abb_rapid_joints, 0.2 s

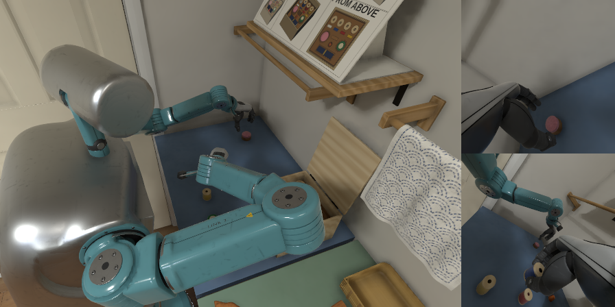R joints 119 17 -111 127 35 -48 87, 415 86 159, 16 22 -96, 57 77 27, 24, tips 15 28 124, 21 65 125, 4 68 125. L joints 55 38 -28 95 22 -82 41, 651 346 108, 13 5 -99, -94 -32 -14, 61, tips 15 -9 124, 21 -85 125, 4 -85 125. Torso joints 209. Base. Camera 164 -501 807, 33 67 -67, 90 -43 2
T_ROB_R: MoveAbsJ [119.0,17.0,-110.6,127.4,35.0,-48.1,87.0], vmax, fine, tool0;
T_ROB_R: g_MoveTo 24.2;
T_ROB_R: Set_thumb [15.3,27.5,124.2];
T_ROB_R: Set_index [20.8,65.5,124.9];
T_ROB_R: Set_middle [4.4,67.9,125.2];
T_ROB_L: MoveAbsJ [55.2,38.3,-27.9,94.5,21.7,-82.0,41.0], vmax, fine, tool0;
T_ROB_L: g_MoveTo 61.5;
T_ROB_L: Set_thumb [15.0,-8.6,124.4];
T_ROB_L: Set_index [21.0,-85.1,125.3];
T_ROB_L: Set_middle [4.0,-84.9,125.5];
Set_torso [208.8];
Set_base [0.0,0.0,0.0];

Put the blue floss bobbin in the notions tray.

T_ROB_R: MoveAbsJ [119.4,18.7,-109.8,128.3,36.0,-53.4,89.7], vmax, fine, tool0;
T_ROB_R: g_MoveTo 9.5;
T_ROB_R: Set_thumb [17.0,41.4,120.9];
T_ROB_R: Set_index [20.2,56.6,123.2];
T_ROB_R: Set_middle [4.7,63.1,123.8];
T_ROB_L: g_MoveTo 61.9;
T_ROB_L: Set_thumb [15.0,-8.3,124.4];
T_ROB_L: Set_index [21.0,-84.9,125.2];
T_ROB_L: Set_middle [4.1,-85.2,125.5];
